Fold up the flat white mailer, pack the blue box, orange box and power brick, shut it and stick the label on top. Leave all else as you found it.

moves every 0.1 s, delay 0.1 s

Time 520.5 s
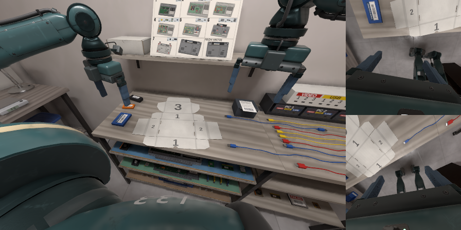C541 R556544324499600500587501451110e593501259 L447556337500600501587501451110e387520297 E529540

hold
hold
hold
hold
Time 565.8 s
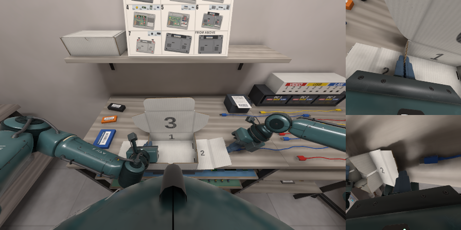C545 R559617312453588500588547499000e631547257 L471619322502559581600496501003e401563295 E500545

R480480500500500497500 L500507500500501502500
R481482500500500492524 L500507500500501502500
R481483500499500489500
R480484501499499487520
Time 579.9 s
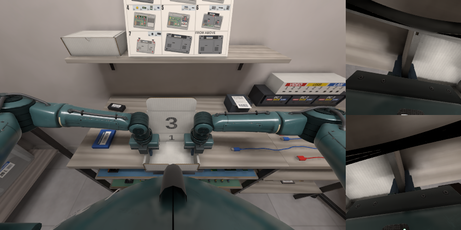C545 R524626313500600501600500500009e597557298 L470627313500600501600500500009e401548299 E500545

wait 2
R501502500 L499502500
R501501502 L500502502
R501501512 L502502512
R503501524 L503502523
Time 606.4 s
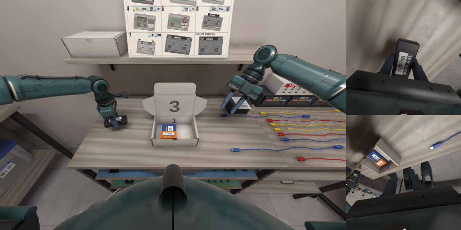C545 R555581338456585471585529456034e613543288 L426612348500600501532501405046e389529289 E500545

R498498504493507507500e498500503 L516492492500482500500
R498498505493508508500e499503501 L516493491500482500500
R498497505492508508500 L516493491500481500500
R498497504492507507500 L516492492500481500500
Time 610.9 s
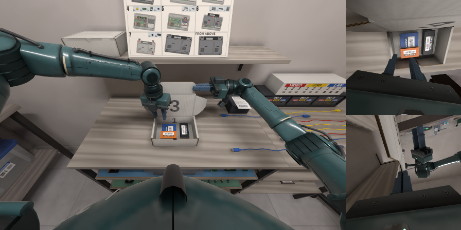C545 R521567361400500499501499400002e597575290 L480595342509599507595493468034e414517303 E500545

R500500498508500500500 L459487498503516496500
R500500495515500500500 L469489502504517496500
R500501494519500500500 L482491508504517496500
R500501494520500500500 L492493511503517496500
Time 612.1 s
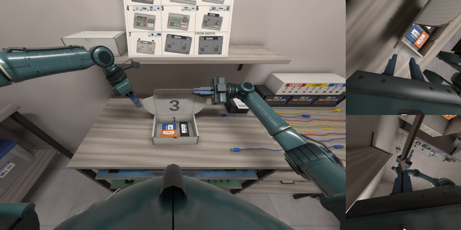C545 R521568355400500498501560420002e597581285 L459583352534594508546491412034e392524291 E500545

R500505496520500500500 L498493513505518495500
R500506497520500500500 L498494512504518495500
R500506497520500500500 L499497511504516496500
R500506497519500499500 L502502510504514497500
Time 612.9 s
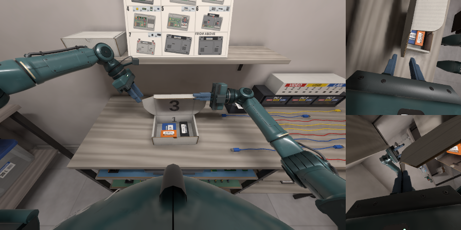C545 R521573352400499498500596470002e595587281 L460584361545589500502499400034e397531297 E500545

R499507500519500499500 L508517500
R499508500519500499500
R499508500519500499500 L500500500
R499508501519500500500
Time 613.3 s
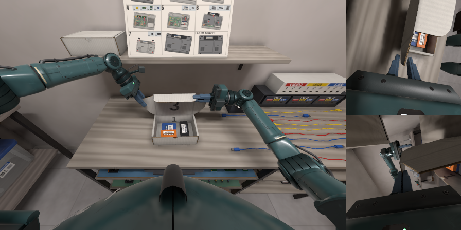C545 R521575351400499498500600495002e593588280 L463591361545589500502499400021e399533298 E500545

R499508501519500500500
R499508501519500499500e498501499
R499508501519500499500
R500508502519500499500
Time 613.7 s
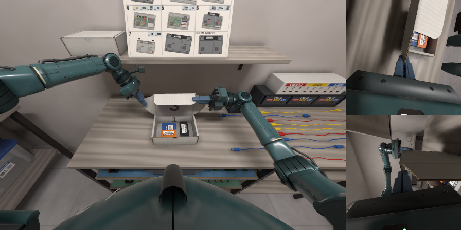C545 R521578352400499499499596528002e591590280 L463591361545589501502500400003e399533298 E500545

R500508502519500499500
R500508502519500499500
R499507503519500499500
R499507503518500499500
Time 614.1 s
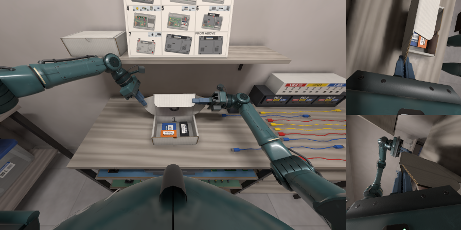C545 R521580353400499499498584555002e589591280 L463591361545589501502501400003e399533298 E500545

R500507504518500499500
R500507504519500499500
R500507504519500499500
R500506504518500499500
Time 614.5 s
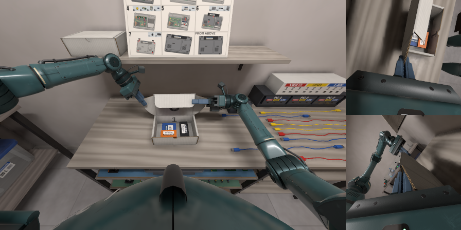C545 R521582355400499499498565576002e586592282 L463591361545589501502500400003e399533298 E500545

R500505503511500498500
hold
hold
R500500500500500500500
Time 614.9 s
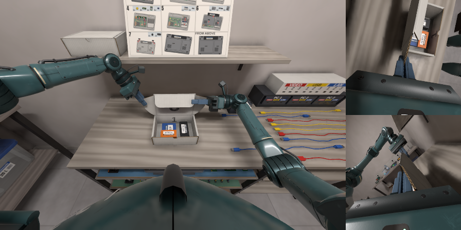C545 R521583356400499499498551586002e584592283 L463591361545589501502500400003e399533298 E500545

hold
hold
hold
R500500500500500500510
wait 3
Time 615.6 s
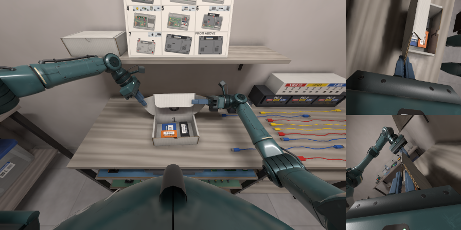C545 R521583356400498498498552586012e584592283 L463591361545589500502499400003e399533298 E500545

R501502501
R511503500500500499500
R524504500500500498522
R539503501
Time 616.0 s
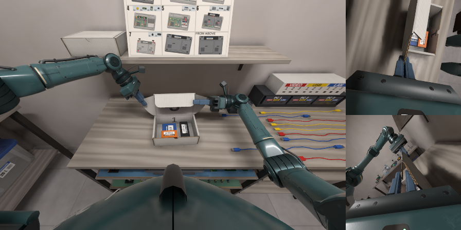C545 R524583356400499498498551586017e585592282 L464591361545589500502499400003e399533298 E500545

R546501501501500499500
R540499501503499493500
R527497501506496486500
R513497502510494479500
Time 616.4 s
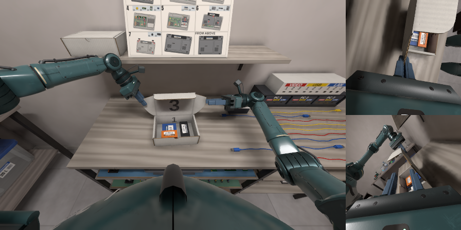C545 R541583356400507497501548587034e592588282 L463591361545589500502499400003e399533298 E500545

R503497503512492473500
R499496504513491471500
R499495504513492471500
R500495505513492470500
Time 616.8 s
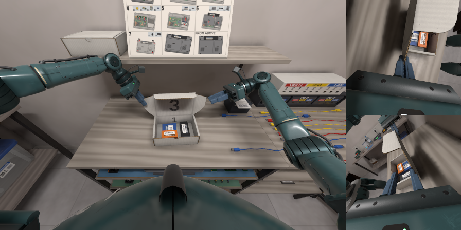C545 R542582358412546491506530595034e596577289 L463591361545589500502499400003e399533298 E500545

R501495505513492470500
R501496505512492472500e499473515
R500498505512492474500
R497504504509494480500
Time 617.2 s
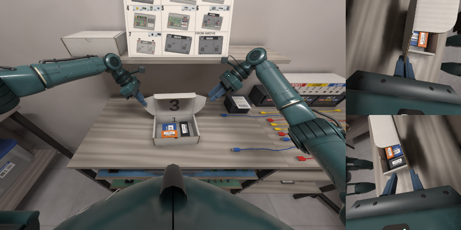C545 R542580359437577493504511599034e596565295 L463591361545589500502499400003e399533298 E500545

R492513502505497488500
R489521501502499494500
R488525500501499498466
R491518500
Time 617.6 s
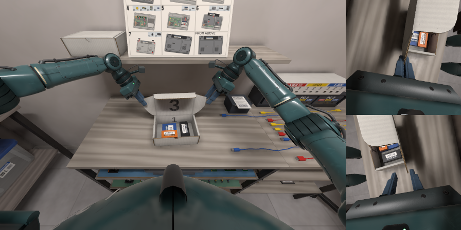C545 R539587361455589498499502600034e594563298 L463591361545589500502499400003e399533298 E500545

R496507500
hold
hold
hold
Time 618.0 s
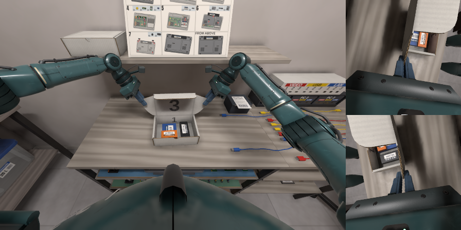C545 R537590361455589498499501600004e592565297 L463591361545589500502499400003e399533298 E500545

hold
hold
R500500499500503500500 L500500498500495500500
R500500498500506500500 L501501496500490500500
R500501498501507500500 L502501495500488500500
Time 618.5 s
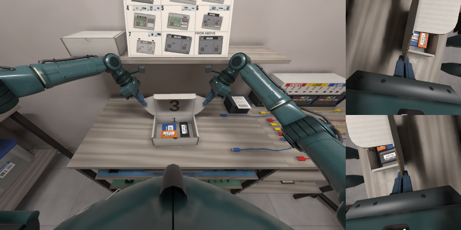C545 R537590360455589498499502600002e593566297 L463591361545589501503499400003e398533297 E500545

R500501498501508500500 L502502495499487500500
R500501496500512500500 L502502495499485500500
R499502494500517500500 L502503494499482500500
R498502493500519500500 L503503494499481500500e494491494
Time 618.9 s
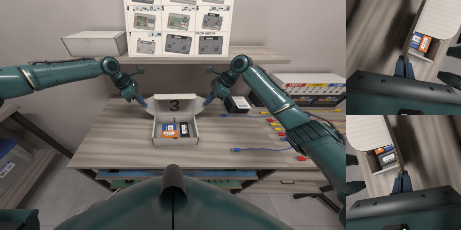C545 R537590359455589505514501599002e596568295 L464591358544589511524500403003e395531294 E500545

R498502492500519500500 L503504494499480501500e496489495
R497502493500519500500 L503504495499480501500e499488497
R496503493500519500500 L503505494499480501500
R496503493500519500500 L504505495498480501500
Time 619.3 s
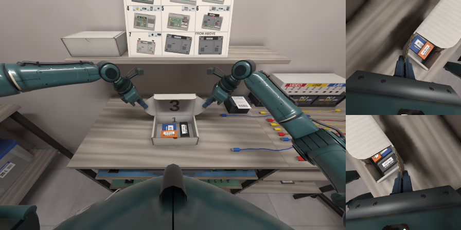C545 R537590356459589518542500591002e600571290 L465591356539589524551500414003e392526292 E500545

R495503493499519500500 L504505496498480501500
R495503494499519500500 L504505496498480501500
R494503494499519500500 L504505496498480501500
R493503495499519500500 L504506497498480501500
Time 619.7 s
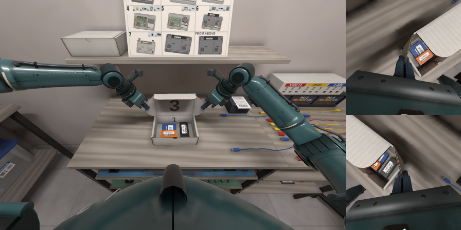C545 R535590353465589528563500577002e601573288 L467591354533589533571500429003e393522292 E500545

R493503495499519499500 L504506498498479501500
R493503495499519499500 L504506498498479501500e515491509
R492503496499519500500 L504506499498480501500
R492503497499519500500 L504506499499479501500
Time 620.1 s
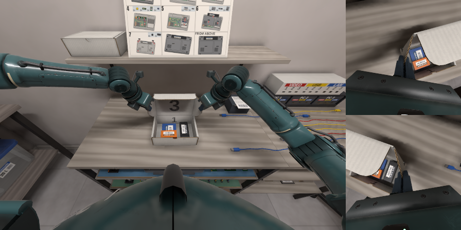C545 R532590351476589538585500553002e598575289 L470591352521589541590500456003e397518294 E500545

R491503497499519499500 L504506500499479501500
R491503498499519499500 L504506501498479501500
R491503498499519499500 L503506501498479501500
R491503499499519500500 L503506501499479501500
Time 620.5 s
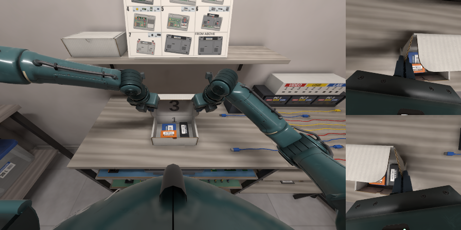C545 R529590349487589543596500529002e592577292 L473591351510589545598500479003e404516298 E500545

R492503499500517500500e487497509 L503506501500480501500e521498509
R495506496506511500500e503496502 L500509497506487501500e514498506
R499509492512504500500e514503491 L497511493512494501500e506501503
R501511489515500500500e517510483 L496513490515497501500
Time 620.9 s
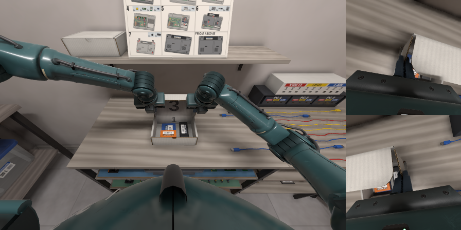C545 R525590348498588547600501503002e588577294 L475591350497588548600500506003e412515302 E500545

R501512489515500500500e515511482 L497513491515498501500
R502513490515501501500e513512481 L497513492515498502500
R502513491515501501500e510517478 L498512492515498502500
R502513492515500501500e509517476 L498512493516498502500
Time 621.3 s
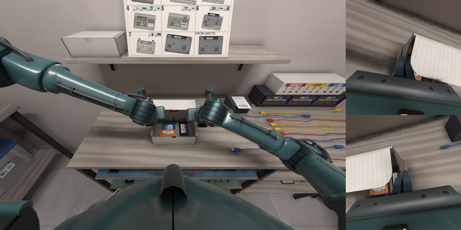C545 R526595343498571570600501502003e595581286 L476595345496571570600498507003e414518303 E500545

R502514492515500501500e510514476 L498512493516498502500
R502514492515501501500e510511478 L499512493516499501500e513530509
R502515493515501501500 L499512494516499501500e509540507
R501515494516500502500 L498513495516498501500e509543506
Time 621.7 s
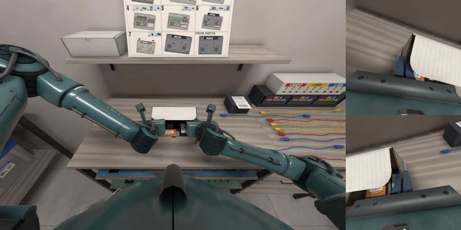C545 R526600339497552586600501502003e599588276 L476600341495552585600498507003e420528307 E500545

R502515494515500502500e505506487 L498512496516498501500e508540503
R502510496509500501500e504505487 L498507498510498501500e505526501
hold
hold
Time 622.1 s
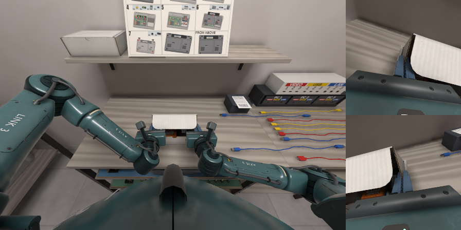C545 R526604337497533594600502502003e601591270 L476604339495533594600497506003e423542309 E500545

hold
L500500500500500500500
hold
hold
hold
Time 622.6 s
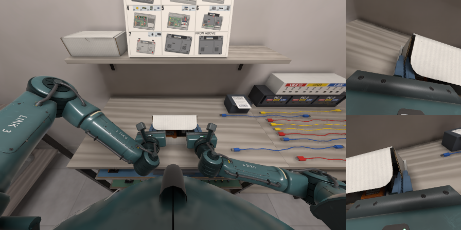C545 R526604337497532595600502502003e601592269 L476605338495533594600498506003e423543309 E500545

L500500500500500500500
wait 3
L500500500500500500512
hold
hold
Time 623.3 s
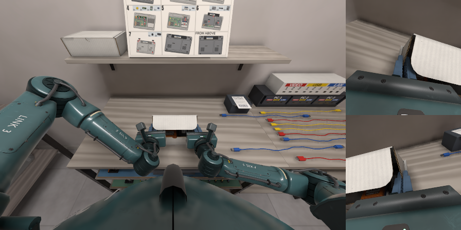C545 R526604337497532595600502502003e601592269 L476605338495532594600498505011e423543309 E500545

hold
hold
L500497492500498500500e498508499
L499492480500497500486e497516497
L497489473499497500500
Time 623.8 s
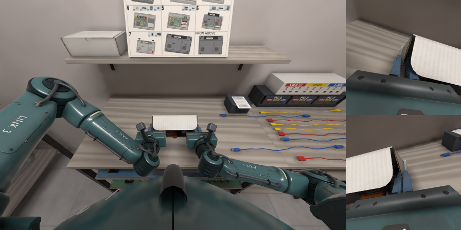C545 R526604337497532595600502502003e601592269 L476604337494532594600498507015e422544308 E500545

R501502500 L496489474497497500500
L492490482494493500500
R504503502 L485492490491488499500
L482492497488487499500e486496496
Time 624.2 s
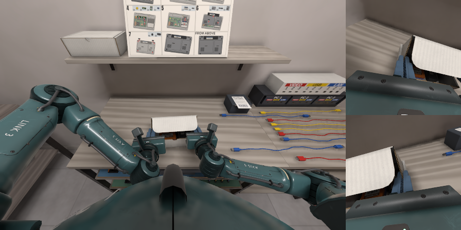C545 R525604336493533594600504506004e602591269 L475600327489537592599498512004e421548308 E500545

L480490500485488500500e481489495
L482487502484491500500e477486493
L484486504482494499500e474483490
L485484506480495499500e471481489
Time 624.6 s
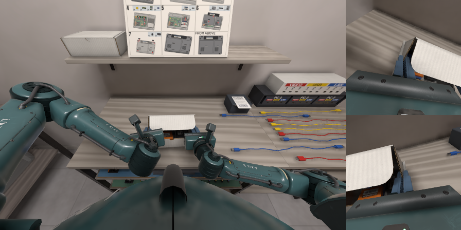C545 R522603336490532594599506509004e601592269 L472596326483555582598499520005e414544306 E500545

Re501502499 L486483507480496499500e473480488
Re501502500 L486482507481497499500e477481488
L486480507481498499500
L488480507481498500500
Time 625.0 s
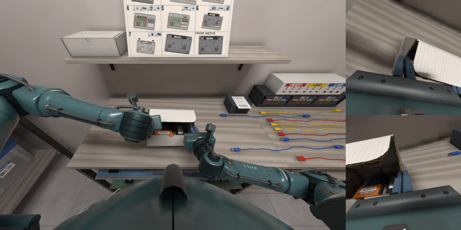C545 R521603336489531594599506509003e601592269 L472590328490577563599499516005e404537301 E500545

L491480508482498500500
L498482509482499501500
L508486509482500501500
L519490510482500501500
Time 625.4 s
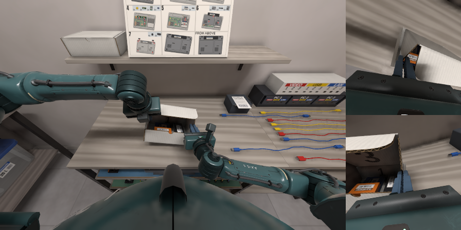C545 R522603336490531595599506509003e601592269 L474585331497592539599498512006e402533300 E500545

L527494510482502500500
L533498510482503498500
L533501508484504498500
L520502505491502499500
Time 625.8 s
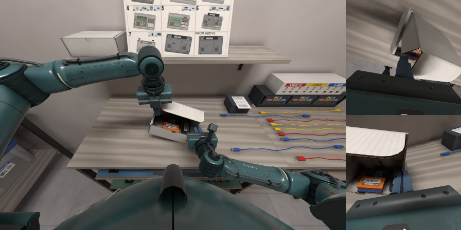C545 R526605337497532595600503502004e601591269 L484582335498599512600501509000e415533306 E500545

hold
L502501501
hold
R500500500500500500500 L500500500500500500500
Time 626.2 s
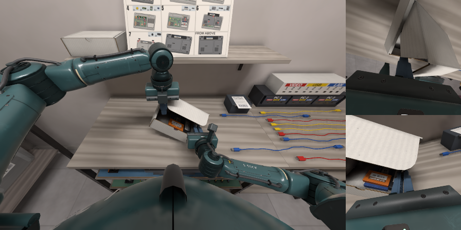C545 R527605337498532595600503501005e601592269 L489582336499600504600500507000e420534308 E500545

hold
hold
hold
hold
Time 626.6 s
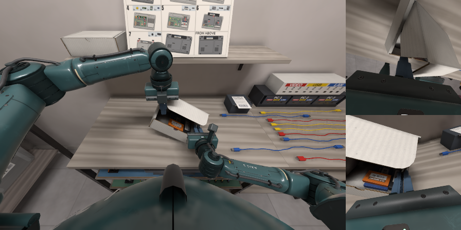C545 R527605337498533595600503501005e601592268 L489582336499600504600500507000e420534308 E500545

L500503500500499498500
L498505499499498496500
L496508498499497494500
L495510497499496492500
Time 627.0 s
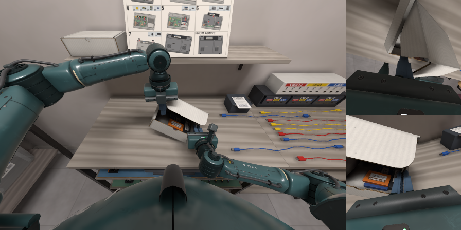C545 R527605337498533594600503501005e601592268 L488583336502600503600498508000e418535307 E500545

L493512496499496490500
L492514495499495489500
L492516494499494488500
L492518493498494488500
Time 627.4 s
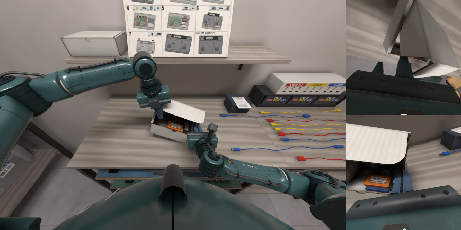C545 R527605337498533595600503501003e601592269 L485588334516599503598484514000e408541303 E500545

L492518493499495488500
L493517493499495488500
L494515493499495490500
L494513495500496492500
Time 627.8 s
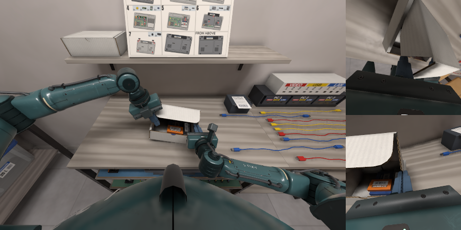C545 R526605337497532595600503502002e601592269 L481596331534594503592466522000e397549296 E500545

L496511496500497493500
L496508496500498495500
L491502497500499497500
L485496497500500500500
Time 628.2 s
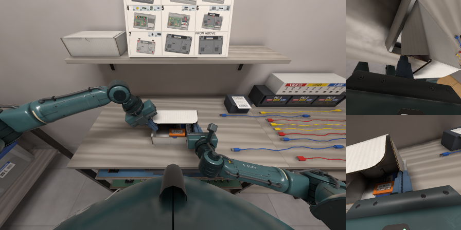C545 R526605337497532595600503502002e601592269 L479600329543590505586457527000e391553290 E500545

L482490497500501503500
L481485497500503507500
L480481497500505510500
L481480497500506512500e500480504
